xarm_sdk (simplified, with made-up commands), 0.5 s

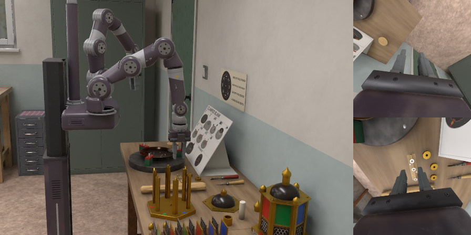R 406 -236 928, 1 -1 -100, 100 -1 1, 30. L 269 364 1158, 8 5 -100, -48 87 1, 34. Base. Camera 23 -1826 1470, 22 95 -22, 98 -22 3
right.set_servo_cartesian([406.0, -236.0, 928.4, 179.6, 0.3, 89.5])
right.set_gripper_position(274)
left.set_servo_cartesian([269.2, 363.8, 1158.2, 179.5, 5.5, -151.1])
left.set_gripper_position(304)
base.move(0.0, 0.0, 0.0)

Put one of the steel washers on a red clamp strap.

right.set_servo_cartesian([404.9, -235.8, 865.7, 179.6, 0.0, 89.5])
left.set_servo_cartesian([269.2, 363.9, 1158.2, 179.5, 5.5, -151.1])
